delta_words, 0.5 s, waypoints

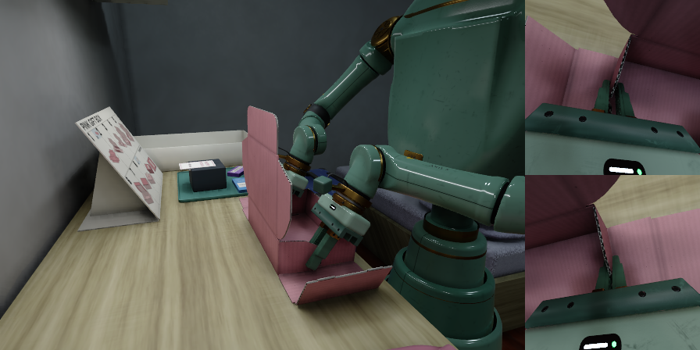R 23 337 740, -45 88 -13, -27 0 96, 2. L 87 329 506, -54 83 -15, -28 0 96, 12. Base. Camera 355, 0 30 95, 100 1 0

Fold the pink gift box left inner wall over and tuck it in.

R right 4 down 4 away 1 tipaway 0 close 2 L left 1 up 1 tipleft 1 close 3 B500500500
